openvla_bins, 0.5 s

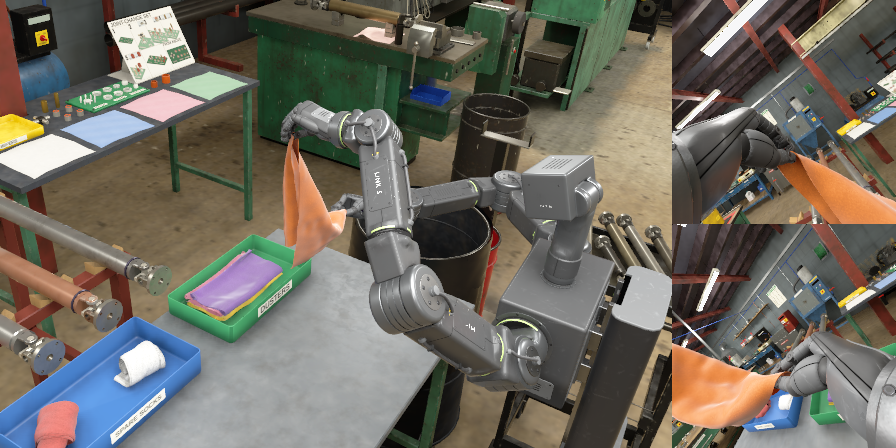R 2 -23 1630, -60 43 -67, -79 -45 42, 0, tips 13 34 105, 20 42 106, 3 41 105, -11 39 103, -23 40 92. L -81 -172 1279, -59 36 72, 60 80 8, 0, tips 13 -36 105, 18 -45 106, 4 -40 106, -11 -38 102, -23 -40 91. Base. Camera 2010, 6 -85 -53

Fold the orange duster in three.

143 110 137 189 113 97 0 128 128 128 128 128 128 128 128 128 128 128 128 128 128 128 100 174 129 146 150 123 0 128 128 128 128 128 128 128 128 128 128 128 128 128 128 128 128 128 128
